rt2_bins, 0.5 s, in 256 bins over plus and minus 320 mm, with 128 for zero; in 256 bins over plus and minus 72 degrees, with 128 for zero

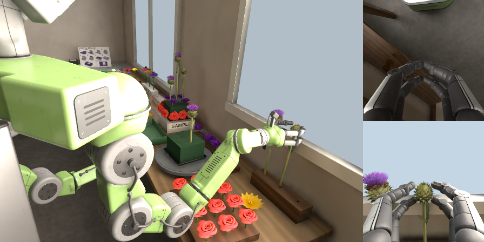R 625 -565 1176, 74 -67 0, -67 -74 0, 31, tips 19 -24 146, 18 24 146, -18 23 146, -18 -23 146. L 466 55 703, 13 -19 -97, 6 98 -19, 0, tips 18 7 146, 18 -6 146, -18 -6 146, -18 7 146. Base. Camera -257 -477 1530, 85 35 -40, 40 -92 4

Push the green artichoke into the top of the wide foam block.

0 120 154 166 128 128 111 222 128 128 128 128 128 128 128 128 128 128 128 128 128 128 128 128 128 128 255 128 128 128 128 128 128 128 128 128 128 128 128 128 128 128
